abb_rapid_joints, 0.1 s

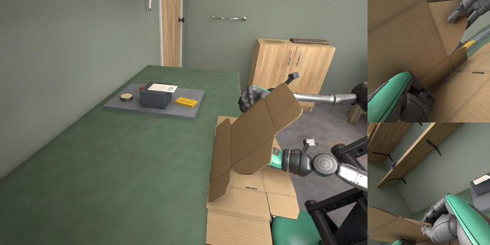R joints -11 11 2 108 110 -37 -28, 460 -109 130, 30 94 -14, 90 -23 38, 0, tips 15 35 125, 21 49 125, 4 52 125, -13 54 124, -27 54 109. L joints 3 20 -33 102 -25 -18 42, 508 34 11, 59 -25 -77, -71 30 -64, 0, tips 21 -44 80, 17 -49 125, 6 -43 74, -10 -40 66, -22 -39 60. Torso joints 283. Base. Camera 620 532 425, 9 -85 -51, -99 -11 2
T_ROB_R: MoveAbsJ [-10.9,11.3,1.5,107.9,109.8,-36.6,-28.4], vmax, fine, tool0;
T_ROB_R: g_MoveTo 0.3;
T_ROB_R: Set_thumb [14.6,35.2,125.0];
T_ROB_R: Set_index [21.1,48.8,124.9];
T_ROB_R: Set_middle [3.6,52.2,124.9];
T_ROB_R: Set_ring [-13.5,54.0,123.5];
T_ROB_R: Set_little [-27.2,53.5,109.4];
T_ROB_L: MoveAbsJ [3.4,20.4,-32.8,102.4,-24.7,-17.5,42.4], vmax, fine, tool0;
T_ROB_L: g_MoveTo 0.0;
T_ROB_L: Set_thumb [21.4,-44.3,80.3];
T_ROB_L: Set_index [17.0,-48.8,124.8];
T_ROB_L: Set_middle [6.1,-43.5,74.5];
T_ROB_L: Set_ring [-10.0,-40.4,66.1];
T_ROB_L: Set_little [-22.0,-38.5,59.6];
Set_torso [283.2];
Set_base [0.0,0.0,0.0];

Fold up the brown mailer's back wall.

T_ROB_R: MoveAbsJ [-10.2,12.9,0.9,107.8,108.8,-35.4,-24.9], vmax, fine, tool0;
T_ROB_R: g_MoveTo 0.5;
T_ROB_R: Set_thumb [16.1,41.7,123.0];
T_ROB_R: Set_index [21.0,47.3,124.5];
T_ROB_R: Set_middle [4.0,50.0,124.2];
T_ROB_R: Set_ring [-13.0,49.5,121.5];
T_ROB_R: Set_little [-27.2,52.0,108.9];
T_ROB_L: MoveAbsJ [3.6,20.1,-32.9,101.1,-24.8,-17.5,42.3], vmax, fine, tool0;
T_ROB_L: Set_thumb [21.4,-44.4,80.3];
T_ROB_L: Set_index [17.3,-44.1,123.0];
T_ROB_L: Set_middle [6.2,-43.9,75.0];
T_ROB_L: Set_little [-21.7,-38.6,59.7];
Set_base [-0.1,0.1,0.0];
